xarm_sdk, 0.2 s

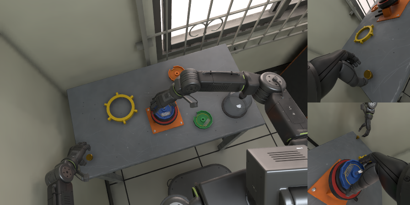R 455 130 116, 3 3 -100, -2 100 3, 81, tips 12 -8 104, 18 88 105, 3 88 105, -10 82 102, -23 79 90. L 368 502 70, 0 0 -100, -92 39 0, 44, tips 13 -11 104, 18 -68 105, 3 -68 105, -11 -68 102, -23 -70 92. Base. Camera 128 219 1044, 37 -5 -93, -29 -96 -6
right.set_servo_cartesian([455.1, 130.3, 116.5, 178.2, 1.6, -179.1])
right.set_gripper_position(850)
right.move_thumb(12.2, -7.8, 104.1)
right.move_index(17.7, 88.0, 104.6)
right.move_middle(3.3, 88.3, 105.5)
right.move_ring(-10.5, 82.2, 101.8)
right.move_little(-22.7, 79.0, 90.2)
left.set_servo_cartesian([368.4, 502.0, 69.9, -179.9, -0.1, -112.7])
left.set_gripper_position(467)
left.move_thumb(12.7, -11.0, 104.5)
left.move_index(17.7, -67.7, 105.0)
left.move_middle(3.3, -68.1, 105.4)
left.move_ring(-10.6, -68.4, 102.3)
left.move_little(-22.9, -69.9, 92.1)
base.move(0.0, 0.0, 0.0)

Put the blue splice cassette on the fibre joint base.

right.set_servo_cartesian([461.0, 126.2, 164.7, 178.3, 1.5, -179.6])
right.move_thumb(12.2, -6.8, 104.1)
right.move_index(17.7, 87.0, 104.6)
right.move_middle(3.3, 87.3, 105.5)
right.move_ring(-10.5, 81.2, 101.8)
right.move_little(-22.7, 78.0, 90.2)
left.set_servo_cartesian([368.0, 502.0, 70.3, -179.9, -0.1, -112.7])
left.set_gripper_position(469)
left.move_thumb(12.8, -10.6, 104.5)
left.move_index(17.7, -67.9, 105.0)
left.move_middle(3.3, -67.7, 104.7)
left.move_ring(-10.6, -68.8, 102.2)
left.move_little(-22.8, -69.9, 92.1)
base.move(0.0, -0.1, 0.0)
